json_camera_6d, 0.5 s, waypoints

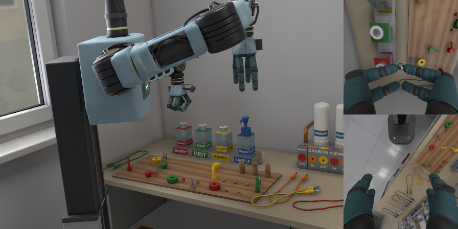R 215 -94 1258, 8 97 24, 2 -24 97, 112, tips 19 -66 131, 19 66 131, -19 66 131, -19 -66 131. L 38 -8 1972, 9 97 22, -57 23 -79, 7, tips 19 11 109, 19 -12 109, -19 -9 108, -19 9 108. Base. Camera 1482, -8 -97 -24
{"right": {"position": [0.215, -0.094, 1.258], "rotation": [-0.996, 0.077, 0.036, 0.017, -0.238, 0.971], "gripper": 0.112, "thumb": [0.019, -0.066, 0.131], "index": [0.019, 0.066, 0.131], "middle": [-0.019, 0.066, 0.131], "ring": [-0.019, -0.066, 0.131]}, "left": {"position": [0.038, -0.008, 1.972], "rotation": [0.817, 0.057, -0.574, -0.571, 0.228, -0.789], "gripper": 0.007, "thumb": [0.019, 0.011, 0.109], "index": [0.019, -0.012, 0.109], "middle": [-0.019, -0.009, 0.108], "ring": [-0.019, 0.009, 0.108]}, "base": [0.000, 0.000, 0.000]}

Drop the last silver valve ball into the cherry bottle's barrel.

{"right": {"position": [0.216, -0.094, 1.259], "rotation": [-0.997, 0.075, 0.035, 0.017, -0.236, 0.972], "gripper": 0.112, "thumb": [0.019, -0.066, 0.131], "index": [0.019, 0.066, 0.131], "middle": [-0.019, 0.066, 0.131], "ring": [-0.019, -0.066, 0.131]}, "left": {"position": [0.034, 0.030, 2.060], "rotation": [0.950, -0.007, -0.312, -0.300, 0.247, -0.921], "gripper": 0.004, "thumb": [0.019, 0.011, 0.108], "index": [0.019, -0.010, 0.107], "middle": [-0.019, -0.010, 0.108], "ring": [-0.019, 0.010, 0.108]}, "base": [0.000, 0.000, 0.000]}
